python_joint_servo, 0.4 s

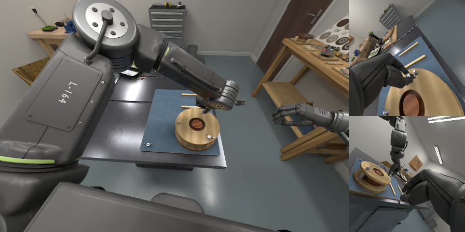R joints 122 93 -128 107 158 -50 -81, 441 -303 181, 24 53 -82, 35 74 58, 5, tips 13 31 104, 17 48 105, 3 49 105, -11 49 103, -23 51 92. L joints 117 -1 -119 99 78 -74 120, 496 -59 121, 0 0 -100, -95 -33 0, 0, tips 12 -34 104, 14 -47 105, 5 -38 53, -8 -35 47, -18 -34 43. Torso joints 720. Base. Camera 129 11 514, 62 12 -78, 18 -98 0
right.servo_j([2.138, 1.621, -2.239, 1.875, 2.754, -0.874, -1.416])
right.gripper.move(0.005)
right.move_thumb(0.013, 0.031, 0.104)
right.move_index(0.017, 0.048, 0.105)
right.move_middle(0.003, 0.049, 0.105)
right.move_ring(-0.011, 0.049, 0.103)
right.move_little(-0.023, 0.051, 0.092)
left.servo_j([2.036, -0.017, -2.078, 1.721, 1.367, -1.295, 2.093])
left.gripper.move(0.000)
left.move_thumb(0.012, -0.034, 0.104)
left.move_index(0.014, -0.047, 0.105)
left.move_middle(0.005, -0.038, 0.053)
left.move_ring(-0.008, -0.035, 0.047)
left.move_little(-0.018, -0.034, 0.043)
torso.move(0.720)
base.move(0.000, 0.000, 0.000)

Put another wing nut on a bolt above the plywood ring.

right.servo_j([2.137, 1.619, -2.240, 1.876, 2.754, -0.872, -1.417])
right.move_thumb(0.013, 0.030, 0.104)
right.move_middle(0.004, 0.049, 0.105)
left.servo_j([2.081, 0.281, -2.109, 1.935, 1.194, -1.037, 1.714])
left.move_thumb(0.014, -0.049, 0.098)
left.move_index(0.015, -0.036, 0.100)
left.move_ring(-0.009, -0.036, 0.047)
left.move_little(-0.018, -0.035, 0.043)
